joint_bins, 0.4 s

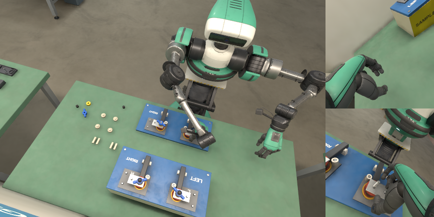R joints 111 -1 -117 54 -41 108 53, 470 -19 57, -4 -18 -98, -100 2 4, 28, tips 16 17 107, 17 77 108, 7 44 67, -10 42 59, -22 40 53. L joints 141 80 -120 121 76 -67 44, 501 302 152, 1 -1 -100, -100 0 -1, 32, tips 15 -23 124, 24 -70 126, 6 -70 126, -10 -40 66, -21 -39 60. Torso joints 205. Base. Camera 947 -126 990, -52 -8 -85, -27 96 8

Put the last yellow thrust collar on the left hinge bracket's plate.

131 128 130 127 129 132 129 78 128 128 128 128 128 128 128 128 131 128 128 130 128 128 129 128 128 128 128 128 128 128 85 128 128 128 128 128 128 128 128 128 128 128 128 128 128 128 128 128 128 128
